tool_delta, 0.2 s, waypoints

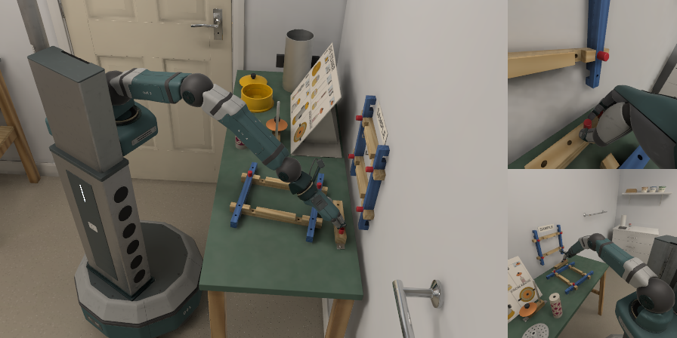R 291 1050 986, 54 81 24, 40 0 -92, 11, tips 15 29 125, 15 65 125, 6 44 74. Base. Camera 1095, 1 65 76, 100 -2 0

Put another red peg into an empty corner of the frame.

R500500500500500500494t500504500i501496500m500500500 B500500500
